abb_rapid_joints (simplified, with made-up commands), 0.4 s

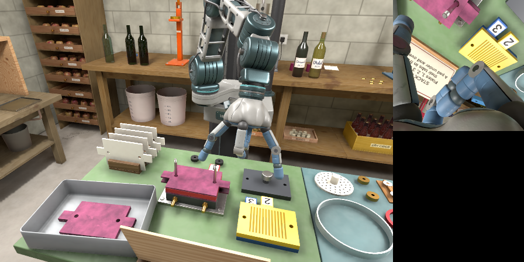R joints 33 -66 18 102 20 41 -63, 629 76 163, 38 -6 -92, 16 99 0, 160, tips 0 -94 157, -23 0 97, 0 93 157, 14 0 130. Torso joints 546. Base. Camera 1117 77 510, -86 -19 -48, -22 98 1
MoveAbsJ [33.2,-66.0,18.1,102.3,19.7,40.5,-63.1], v10, fine, tool0;
g_MoveTo 160.4;
Set_thumb [0.0,-94.3,157.0];
Set_index [-23.0,0.0,97.2];
Set_middle [0.0,93.1,157.2];
Set_ring [14.3,0.0,130.1];
Set_torso [546.0];
Set_base [0.0,0.0,0.0];

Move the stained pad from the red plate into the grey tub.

MoveAbsJ [44.8,-71.8,12.3,112.9,21.4,35.1,-59.9], v300, fine, tool0;
Set_thumb [0.0,-93.8,157.2];
Set_index [-23.7,0.0,98.4];
Set_middle [0.0,93.6,157.2];
Set_ring [16.7,0.0,127.7];
Set_torso [544.7];
